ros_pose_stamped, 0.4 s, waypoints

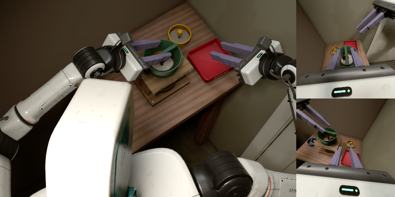R 407 -429 1024, 74 32 -59, 40 -92 0, 33. L 468 -272 1027, 19 -80 -56, -97 -23 0, 40. Base. Camera -73 -21 2045, 37 -15 -92, -36 -93 0
right_pose: {position: {x: 0.4073, y: -0.4290, z: 1.0239}, orientation: {x: -0.874, y: -0.184, z: -0.441, w: 0.092}}
right_gripper: {position: 0.0326}
left_pose: {position: {x: 0.4683, y: -0.2725, z: 1.0274}, orientation: {x: 0.693, y: -0.549, z: 0.365, w: 0.291}}
left_gripper: {position: 0.0402}
base: {forward: 0.0000, left: 0.0000, turn_left: 0.000}

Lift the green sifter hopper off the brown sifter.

left_pose: {position: {x: 0.4706, y: -0.2821, z: 1.0083}, orientation: {x: 0.691, y: -0.551, z: 0.364, w: 0.292}}
base: {forward: 0.0000, left: 0.0001, turn_left: 0.000}
